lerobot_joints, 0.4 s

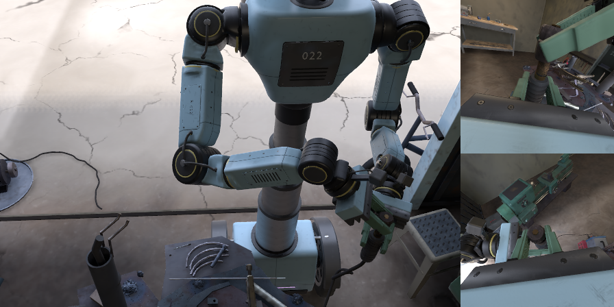R joints 48 10 -53 104 -129 70 -1, 445 119 270, 27 72 -64, 94 -35 0, 30. L joints -11 8 -12 121 -149 28 -23, 456 112 200, 89 -45 -11, -45 -89 1, 33. Torso joints 449. Camera 909 -221 989, -68 3 -73, 4 100 0
{"right_j1.pos": 47.7, "right_j2.pos": 9.9, "right_j3.pos": -52.9, "right_j4.pos": 103.9, "right_j5.pos": -129.4, "right_j6.pos": 69.8, "right_j7.pos": -1.2, "right_grip.pos": 28, "left_j1.pos": -10.5, "left_j2.pos": 8.3, "left_j3.pos": -12.0, "left_j4.pos": 121.2, "left_j5.pos": -148.7, "left_j6.pos": 27.7, "left_j7.pos": -23.1, "left_grip.pos": 30, "t1.pos": 449.1}

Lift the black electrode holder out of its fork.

{"right_j1.pos": 47.6, "right_j2.pos": 9.9, "right_j3.pos": -53.0, "right_j4.pos": 104.1, "right_j5.pos": -129.4, "right_j6.pos": 69.9, "right_j7.pos": -1.1, "right_grip.pos": 50, "left_j1.pos": -10.6, "left_j2.pos": 8.2, "left_j3.pos": -11.9, "left_j4.pos": 121.3, "left_j5.pos": -148.8, "left_j6.pos": 27.7, "left_j7.pos": -23.1, "left_grip.pos": 0, "t1.pos": 449.2}
